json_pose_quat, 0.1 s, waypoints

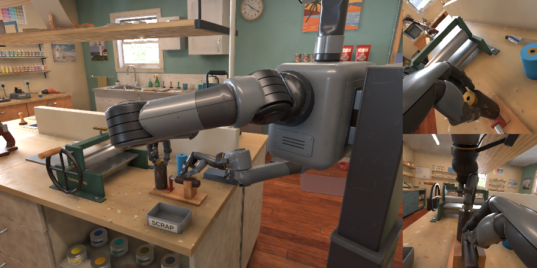R 458 155 103, 39 62 -68, 86 1 50, 0, tips 16 41 124, 24 50 125, 6 51 125, -13 41 62. L 559 196 139, -2 0 -100, -98 -22 2, 37, tips 16 -21 124, 26 -74 125, 6 -74 124, -13 -42 58. Base. Camera -234 692 529, 71 -64 -29, -67 -74 -1
{"right": {"position": [0.458, 0.155, 0.103], "rotation": [0.053, -0.581, -0.708, -0.398], "gripper": 0.000, "thumb": [0.016, 0.041, 0.124], "index": [0.024, 0.050, 0.125], "middle": [0.006, 0.051, 0.125], "ring": [-0.013, 0.041, 0.062]}, "left": {"position": [0.559, 0.196, 0.139], "rotation": [0.004, 0.781, -0.624, -0.008], "gripper": 0.037, "thumb": [0.016, -0.021, 0.124], "index": [0.026, -0.074, 0.125], "middle": [0.006, -0.074, 0.124], "ring": [-0.013, -0.042, 0.058]}, "base": [0.000, 0.000, 0.000]}

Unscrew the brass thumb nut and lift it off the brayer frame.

{"right": {"position": [0.460, 0.155, 0.093], "rotation": [0.056, -0.586, -0.708, -0.390], "thumb": [0.018, 0.047, 0.122], "index": [0.024, 0.046, 0.124], "middle": [0.006, 0.046, 0.123]}, "left": {"position": [0.560, 0.196, 0.138], "rotation": [0.006, 0.688, -0.726, -0.002], "gripper": 0.040, "thumb": [0.016, -0.019, 0.124], "index": [0.027, -0.075, 0.125], "middle": [0.006, -0.075, 0.124], "ring": [-0.014, -0.040, 0.064]}, "base": [0.000, 0.000, 0.001]}
